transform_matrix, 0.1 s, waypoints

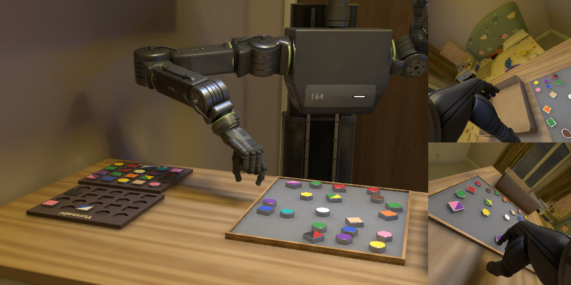R 442 -286 55, 0 0 -100, 59 81 0, 23, tips 13 15 105, 13 64 105, 5 36 62, -8 34 55, -18 33 50. L 510 55 373, 0 0 -100, -100 0 0, 81, tips 13 10 103, 18 -89 104, 3 -90 105, -11 -90 102, -24 -88 86. Base. Camera 1631 -426 415, -97 5 -23, 5 100 1
right matrix: -0.808 0.589 -0.002 0.442 0.589 0.808 -0.004 -0.286 -0.001 -0.004 -1.000 0.055; gripper: 0.023; thumb: 0.013 0.015 0.105; index: 0.013 0.064 0.105; middle: 0.005 0.036 0.062; ring: -0.008 0.034 0.055; little: -0.018 0.033 0.050
left matrix: 0.001 -1.000 -0.001 0.510 -1.000 -0.001 0.002 0.055 -0.002 0.001 -1.000 0.373; gripper: 0.081; thumb: 0.013 0.010 0.103; index: 0.018 -0.089 0.104; middle: 0.003 -0.090 0.105; ring: -0.011 -0.090 0.102; little: -0.024 -0.088 0.086
base: 0.000 0.000 0.000

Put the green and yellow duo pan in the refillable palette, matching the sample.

right matrix: -0.941 0.337 -0.002 0.451 0.337 0.941 -0.002 -0.198 0.001 -0.002 -1.000 0.056; gripper: 0.022; thumb: 0.012 0.015 0.105; index: 0.012 0.064 0.105; middle: 0.005 0.036 0.063
left matrix: 0.001 -1.000 -0.001 0.510 -1.000 -0.001 0.000 0.055 0.000 0.001 -1.000 0.373
